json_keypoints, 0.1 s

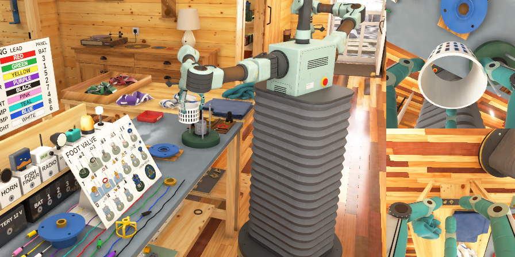R 372 -499 1171, 0 0 -100, 0 100 0, 30, tips 0 -23 146, 20 12 147, -20 12 147. L 282 448 1026, 0 1 -100, 100 -3 0, 88, tips 0 55 147, 45 -24 147, -45 -24 147. Base. Camera -1099 1510 1601, 73 -58 -36, -62 -78 -1
{"right": {"points": [372.3, -499.3, 1290.7, 372.0, -524.2, 1170.7, 372.1, -474.4, 1170.8], "thumb": [0.0, -22.7, 146.2], "index": [20.0, 11.6, 146.5], "middle": [-20.0, 11.6, 146.5]}, "left": {"points": [281.6, 447.1, 1146.2, 335.7, 446.3, 1026.1, 227.4, 449.1, 1026.2], "thumb": [0.0, 54.9, 146.8], "index": [44.5, -24.2, 146.7], "middle": [-44.7, -24.2, 146.6]}, "base": [0.0, 0.0, 0.000]}

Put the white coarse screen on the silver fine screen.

{"right": {"points": [371.9, -499.3, 1290.8, 371.8, -524.2, 1170.8, 371.8, -474.2, 1170.8], "thumb": [0.0, -22.8, 146.2], "index": [19.4, 11.0, 147.1], "middle": [-19.5, 11.0, 147.0]}, "left": {"points": [319.9, 392.0, 1169.0, 366.7, 390.8, 1049.0, 273.1, 393.4, 1049.0], "thumb": [0.0, 47.4, 146.7], "index": [31.3, -17.4, 145.6], "middle": [-31.8, -18.4, 145.5]}, "base": [0.1, -0.2, 0.000]}
